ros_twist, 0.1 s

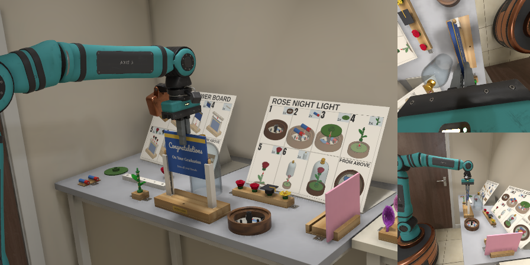R 700 1 214, 0 -1 -100, -100 -1 0, 4. Camera -245 -1061 595, 67 70 -25, 71 -70 -9

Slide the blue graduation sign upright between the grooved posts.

twist: {linear: {x: 0.000, y: 0.001, z: -0.141}, angular: {x: 0.00, y: 0.00, z: 0.00}}
gripper: {position: 0.000}
